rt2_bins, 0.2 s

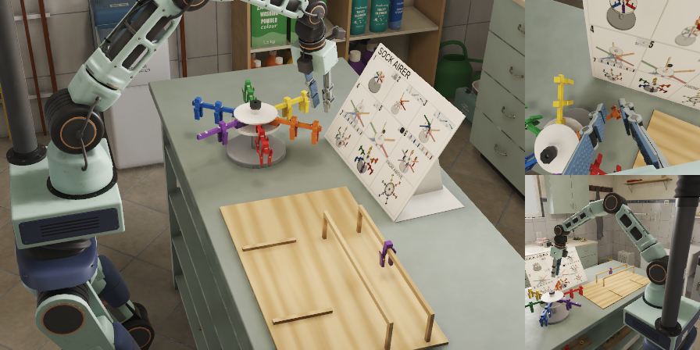R 645 197 1035, 22 16 -96, 59 -81 0, 28. Base. Camera 7 -1444 1980, 24 80 -55, 96 -28 0

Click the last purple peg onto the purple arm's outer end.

0 126 79 129 124 134 154 203 128 128 128
